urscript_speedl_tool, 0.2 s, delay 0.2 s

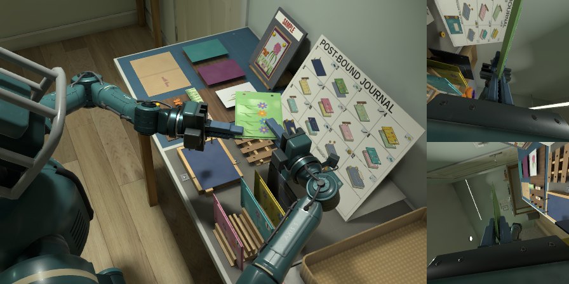R 134 766 805, -43 -2 90, -1 100 1, 10. L 58 765 785, 98 2 -19, 2 -100 -1, 3. Base. Camera 1021, 0 71 70, 100 0 0

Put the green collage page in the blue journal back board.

speedl(in_tool([-0.001, 0.000, -0.032, 0.00, 0.00, 0.00]), a=5) # right
rq_move(214) # right
speedl(in_tool([0.008, -0.001, -0.008, 0.00, 0.00, 0.00]), a=5) # left
rq_move(255) # left
set_base([0.000, 0.000, 0.00])
